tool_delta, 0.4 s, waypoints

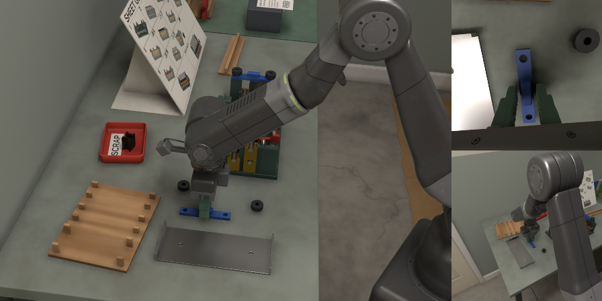R 1 879 895, 0 100 0, 11 0 99, 24. Base. Camera 901, 3 63 78, 100 -5 0

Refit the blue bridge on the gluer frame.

R500500495500500500477 B500500500
